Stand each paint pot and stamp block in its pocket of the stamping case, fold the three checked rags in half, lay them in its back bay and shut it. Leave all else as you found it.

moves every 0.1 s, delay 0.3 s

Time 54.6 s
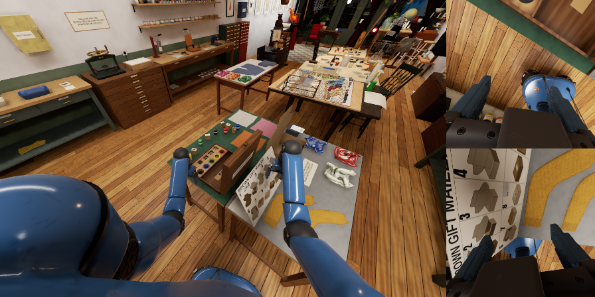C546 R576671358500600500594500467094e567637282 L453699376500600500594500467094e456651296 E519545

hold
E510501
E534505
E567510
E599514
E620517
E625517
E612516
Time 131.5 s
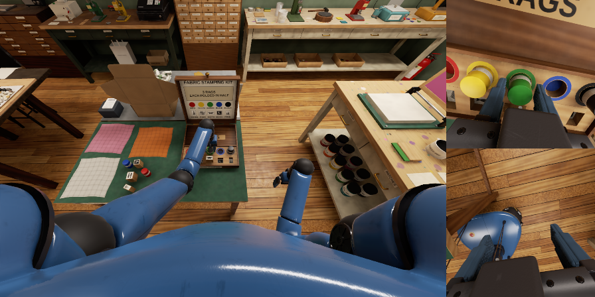C558 R588701314500600500600500499094e557655241 L485704373500600499600500500047e464638296 E500558

L484479482501492500500
L477485474501489500500
L472493468500487500500
L469498465499486500500
L468502464499486500500
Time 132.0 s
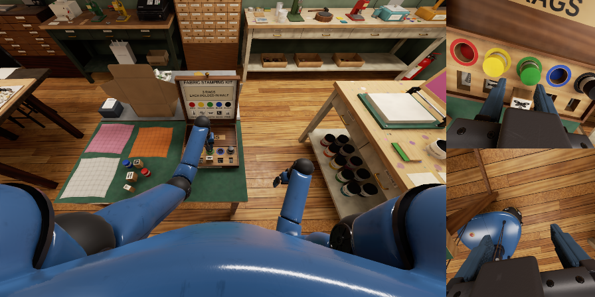C558 R588701314500600500600500499094e556655241 L478694366500600501599500511047e460644288 E500558

L469503465500486500500
L469502465500485501500
L469502464499485501500
L469502464499485500500
L469502465500486500500
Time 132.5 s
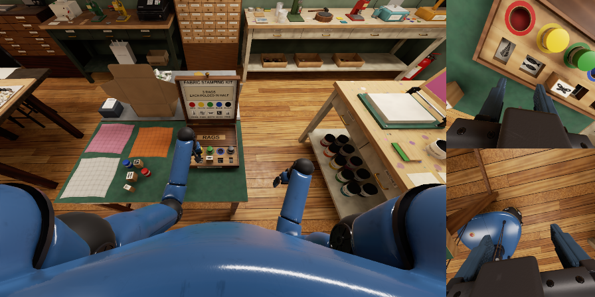C558 R588701314500600500600500499094e557655241 L461694347500600501593500537047e453652269 E500558

L469502465500486500500
L469502465499485500500
L470502466499486501500
L472502469500487501500
L479501477500490500500
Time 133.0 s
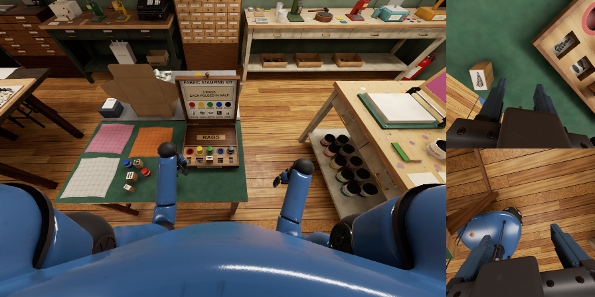C558 R588701314500600500600500499094e557655241 L444695328501600500579499562047e450655250 E500558

L487501485500494500500
L494500493
hold
hold
L500506500
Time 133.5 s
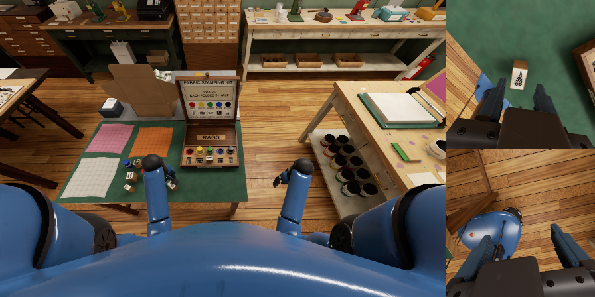C558 R588701314500600500600500499094e557655241 L434695317500600501568499573047e451655241 E500558

L500512500499499500500
L500520499
L499524500
L499521499
L500514500500500501500
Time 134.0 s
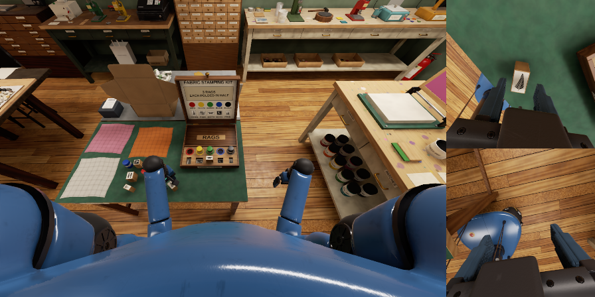C558 R588701314500600500600500499094e557655241 L434700317500600500568500574047e451655240 E500558

L500507500
hold
hold
L500499500500500500494
hold
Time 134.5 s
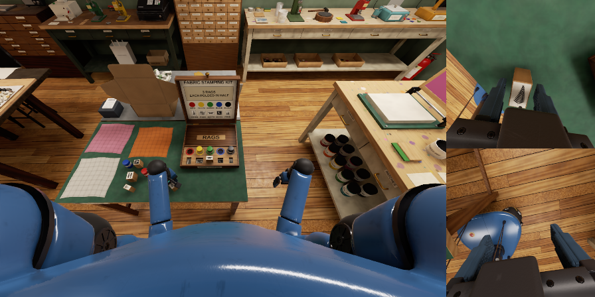C558 R588701314500600500600500499094e557655241 L434707317499600499568501574047e452655240 E500558

L500500500
hold
L500500500500500500494
L500500500500500500494
L500500500500500500494
L500499500500500500494
L500499500500500500494
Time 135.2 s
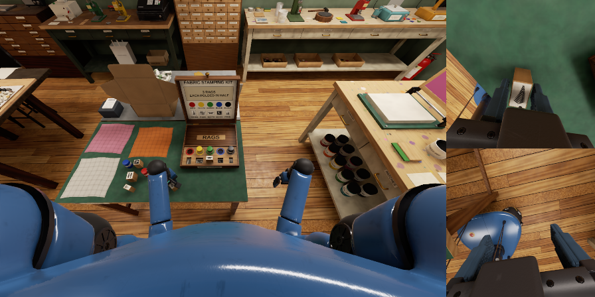C558 R588701314500600500600500499094e557655241 L434707317499600499568501574035e452655240 E500558

L500500500500500500494
hold
hold
L500500500500500500494
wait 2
L500494500
L500488500
L500478500
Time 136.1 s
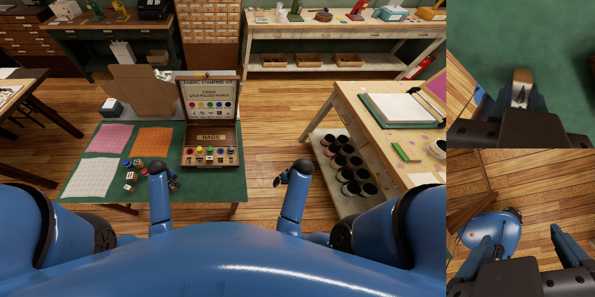C558 R588701314500600500600500499094e557655241 L434707317499600499568501574027e451655240 E500558

L501470501
L502468505500502500500
L505471510500504499500
L508478518500508499500
L510486524500511500500
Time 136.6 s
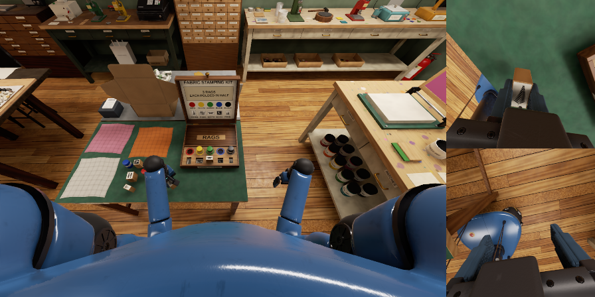C558 R588701314500600500600500499094e557655241 L434695318499600500569501573027e451655242 E500558

L511492526500514500500
L512496526501516499500
L511497525501517499500
L511498525500518500500
L512500527500518500500
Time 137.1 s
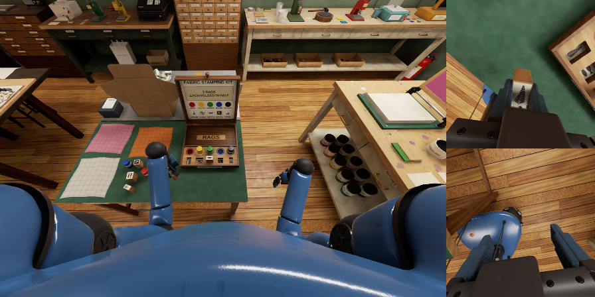C558 R588701314500600500600500499094e557655241 L440688330500600500583500556027e449654255 E500558

L512501528501518500500
L512501529501517500500
L513502529500517500500
L513503529500517500500
L511502526500516500500
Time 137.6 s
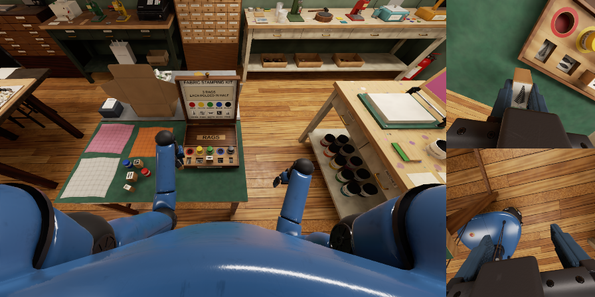C558 R588701314500600500600500499094e557655241 L446688345500600500597500525027e449652268 E500558

L508501519501511500500
L506500512501507500500
L503500505
L500499502500501500500
hold
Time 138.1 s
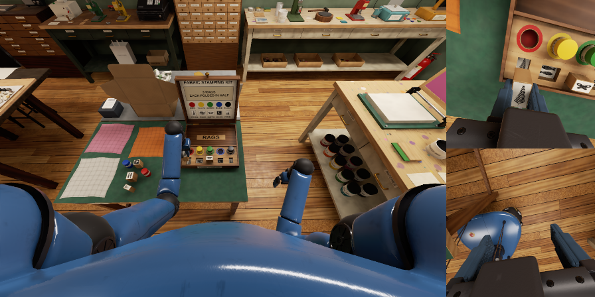C558 R588701314500600500600500499094e557655241 L452689356500600500600500500027e451649279 E500558

hold
L500505499
L500511499
L500516499
L500518499
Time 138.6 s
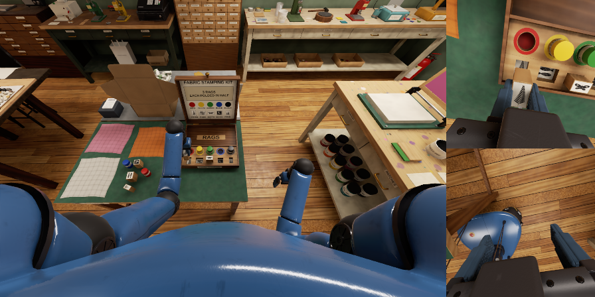C558 R588701314500600500600500499094e557655241 L452690357500600500600500499027e451648279 E500558

L500517499
L500514500
L500511500
L500509500
L500510500
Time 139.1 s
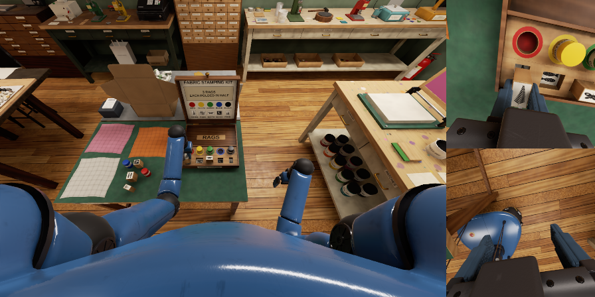C558 R588701314500600500600500499094e557655241 L452699357500600500600500499027e451649278 E500558

L500510499
L500508499
L500506500
L500503500
hold
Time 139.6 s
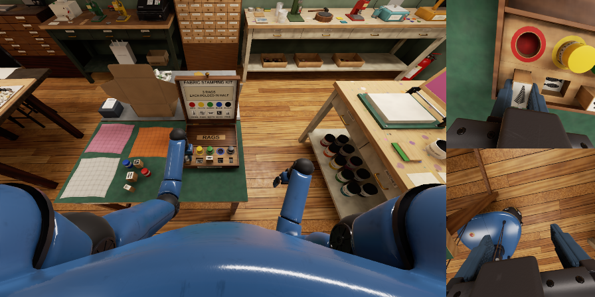C558 R588701314500600500600500499094e557655241 L452704357500600500600500499027e451649277 E500558

hold
L500501500500500499513
hold
hold
hold
hold
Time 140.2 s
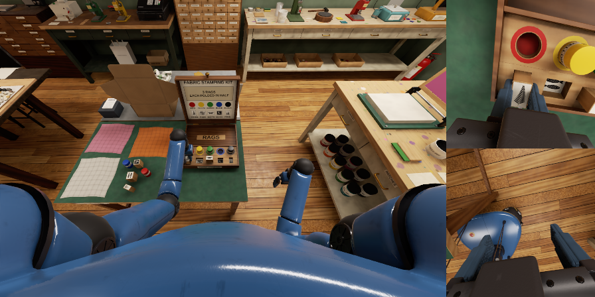C558 R588701314500600500600500499094e557655241 L452705357501600500600499499027e450649277 E500558

hold
hold
hold
L500495499
L500489499
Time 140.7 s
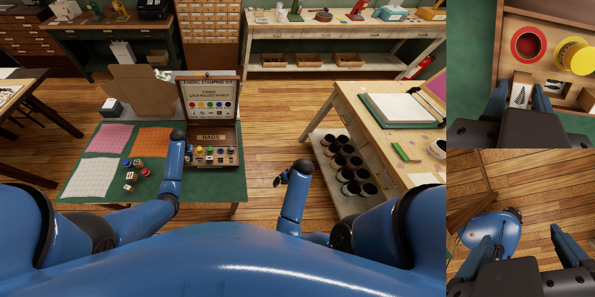C558 R588701314500600500600500499094e557655241 L452705357501600500600499499040e451649277 E500558

L496481499
L490476497500500501503
L480477493
L469484489499500500505
L461491487499501500500
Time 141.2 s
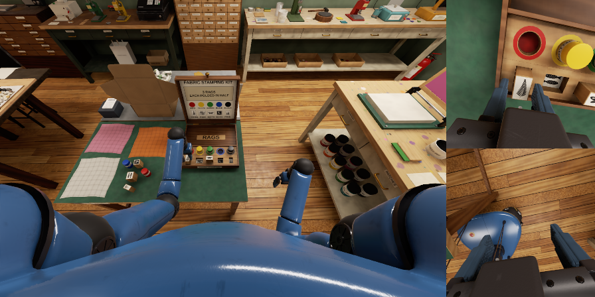C558 R588701314500600500600500499094e557655241 L450698356500600501600500499040e450649277 E500558

L458497486500501501504
L456501486500500501500
L456502485500500500503
L456501486
L456502486
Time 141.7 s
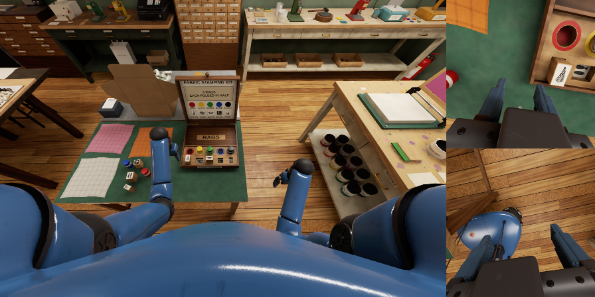C558 R588701314500600500600500499094e557655241 L429693350500600500600500499048e445651273 E500558

L456502486
L457502486499500501503
L458501486
L461501487
L471501490
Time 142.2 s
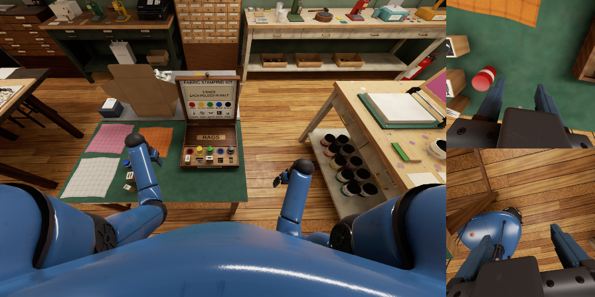C558 R588701314500600500600500499094e557655241 L405695342500600500600500498053e438650271 E500558

L482500494
L492500497
hold
hold
L500499500
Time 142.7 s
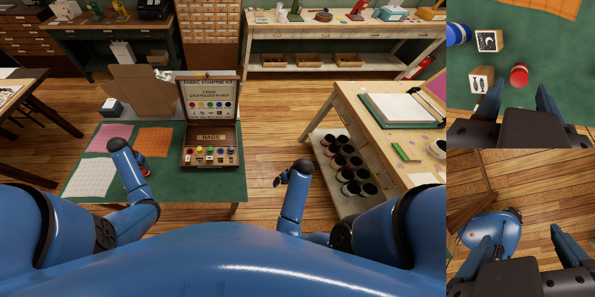C558 R588701314500600500600500499094e557655241 L391695338500600499600500498054e434650272 E500558

hold
hold
L500505500
L500512500501500500500
L500520500
L500524500
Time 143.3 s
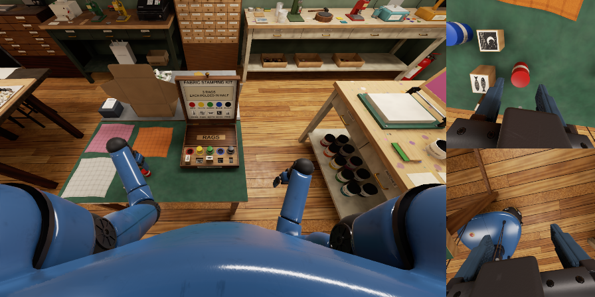C558 R588701314500600500600500499094e557655241 L391695338499600499600501498054e434650272 E500558

L500521500
L500515500
L500507500
hold
hold
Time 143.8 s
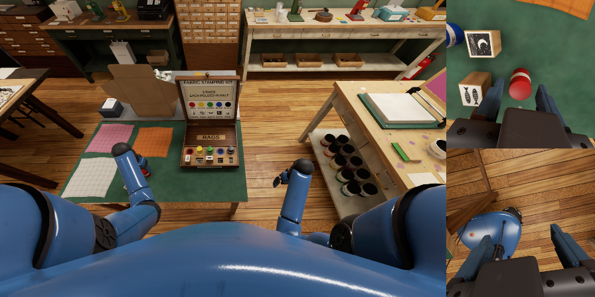C558 R588701314500600500600500499094e557655241 L391706338500600500600500498054e434650271 E500558

L500499500500500499494
hold
hold
L500500500
hold
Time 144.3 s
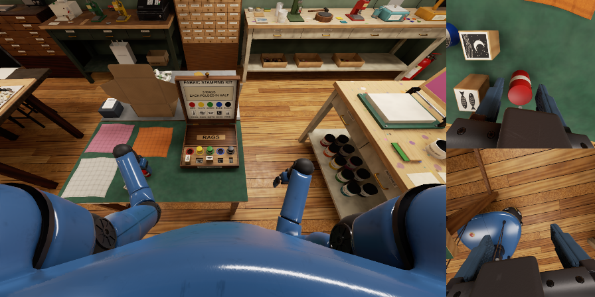C558 R588701314500600500600500499094e557655241 L391707338500600500600500498054e434650271 E500558

hold
L500500500500500500494
hold
L500500500500500500494
hold
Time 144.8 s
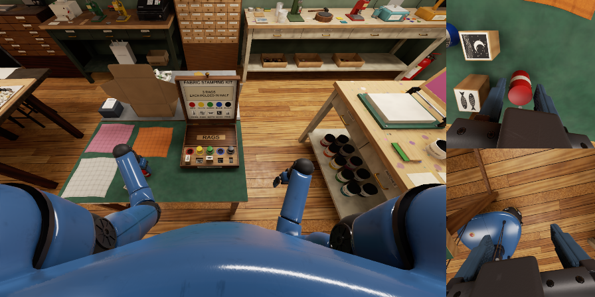C558 R588701314500600500600500499094e557655241 L391707338500600500600500498041e434650271 E500558

L500499500500500500494
hold
hold
hold
hold
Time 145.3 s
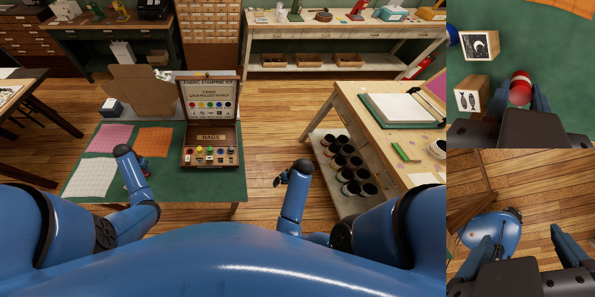C558 R588701314500600500600500499094e557655241 L391707338500600500600500498035e434650271 E500558

hold
L500495500
L500488500
L500479500
L501472500
L504470502
L508472504
L516478509
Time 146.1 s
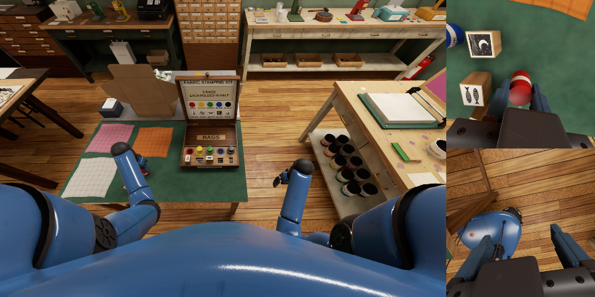C558 R588701314500600500600500499094e557655241 L391700338500600500600500498035e434650271 E500558

L524485515
L531492519500499501500
L536495521
L538497522
L538498523
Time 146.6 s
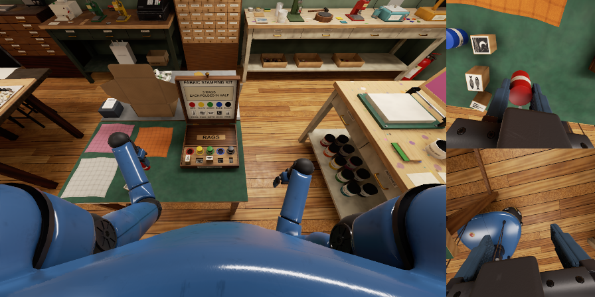C558 R588701314500600500600500499094e557655241 L400688343500600500600500499035e436649275 E500558

L538499523
L539500523500500499500
L538501523
L538501523
L538502523
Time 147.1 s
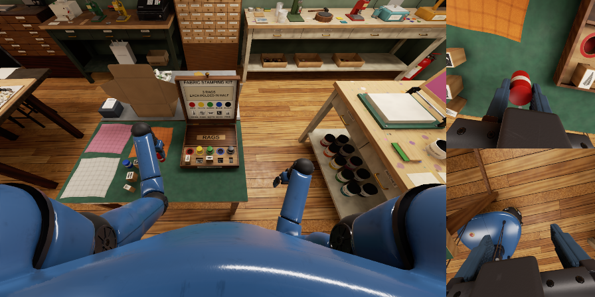C558 R588701314500600500600500499094e557655241 L421687355499600500600501499035e442647281 E500558

L538502523
L537502522
L534502520
L526501516
L516500510
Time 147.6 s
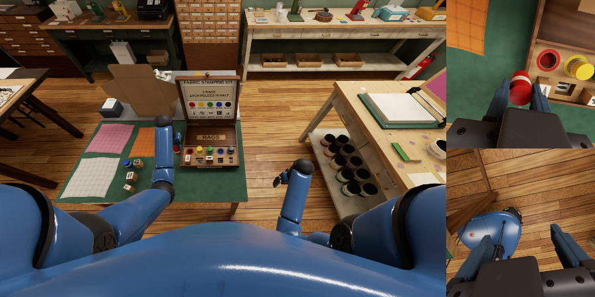C558 R588701314500600500600500499094e557655241 L442689368499600500600501499035e448643290 E500558

L507500504
hold
L500499499500499500500
hold
L500500500
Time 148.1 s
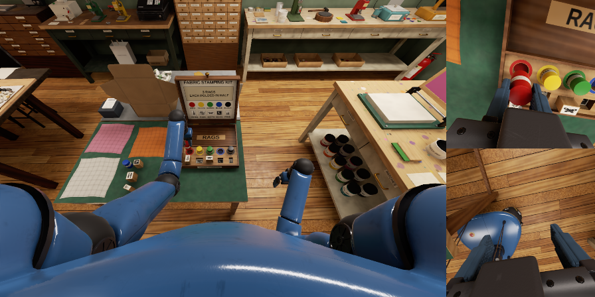C558 R588701314500600500600500499094e557655241 L452689374500600500600500499035e451641294 E500558

hold
L500504500
L500509500
L500515499500501500500
L500518499
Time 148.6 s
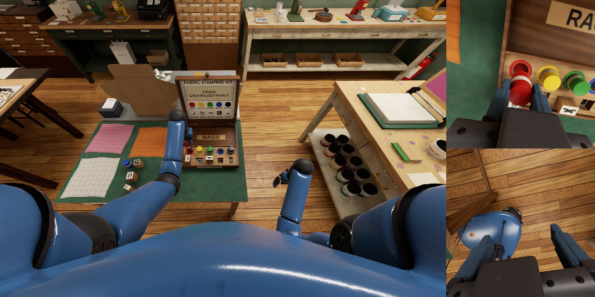C558 R588701314500600500600500499094e557655241 L452690374500600500600500500035e451641294 E500558

L500516499
L500512500
L500510500
L500509500
L500510500
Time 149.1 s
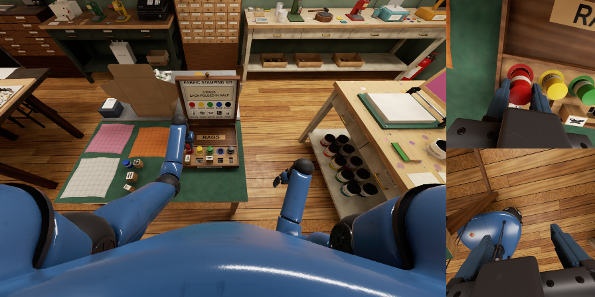C558 R588701314500600500600500499094e557655241 L452699373500600500600500499035e451641294 E500558

L500510500
L500508500
L500505500
hold
L500501500
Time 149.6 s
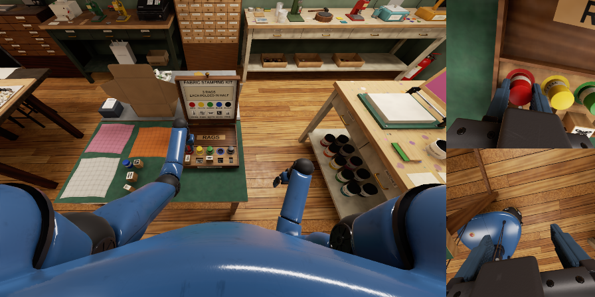C558 R588701314500600500600500499094e557655241 L452704373500600500600500499035e451641294 E500558

hold
hold
L500501500500500500511
hold
hold
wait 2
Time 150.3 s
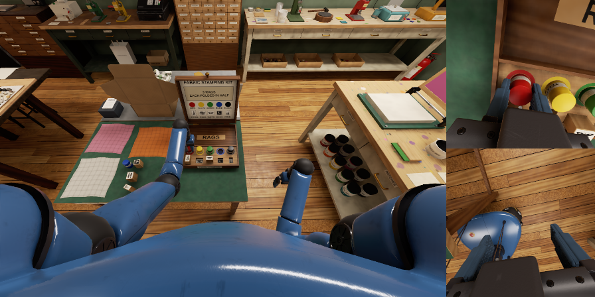C558 R588701314500600500600500499094e557655241 L452705374500600500600500499035e451641294 E500558

hold
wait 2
L500494499
L499488499
L496482499500502500500
L491477497500505500500
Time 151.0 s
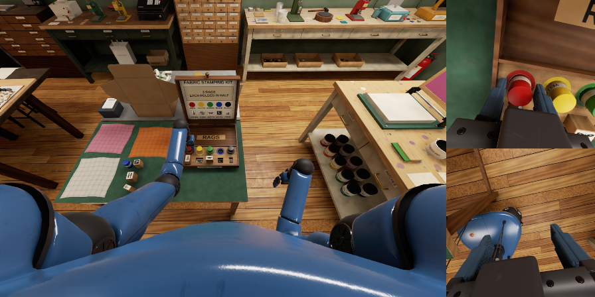C558 R588701314500600500600500499094e557655241 L452705374500600500600500499046e451641294 E500558

L483479494500509499500
L475485492500513499500
L470492491499516500500
L467497491499517500503
L467500491500518500500
